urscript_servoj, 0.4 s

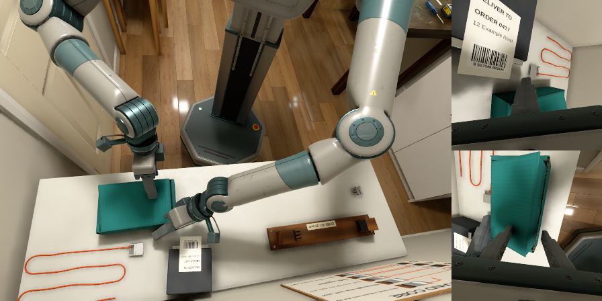R joints 56 35 -75 102 -129 77 132, 635 -141 95, 27 12 -96, -88 -37 -30, 68. L joints 70 11 -112 66 -134 18 134, 764 -79 45, 49 -51 -71, 49 -51 71, 0. Torso joints 846. Base. Camera 780 21 782, -43 2 -90, -27 95 15
servoj([0.9795, 0.6064, -1.3154, 1.7725, -2.2596, 1.3362, 2.2972]) # right
rq_move(119) # right
servoj([1.2299, 0.1914, -1.9539, 1.1533, -2.3415, 0.3208, 2.3441]) # left
rq_move(255) # left
set_torso([0.846])
set_base([0.000, 0.000, 0.0000])

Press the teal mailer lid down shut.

servoj([1.0041, 0.5812, -1.3177, 1.7274, -2.1892, 1.3900, 2.2697]) # right
servoj([1.2289, 0.1923, -1.9516, 1.1539, -2.3449, 0.3222, 2.3454]) # left
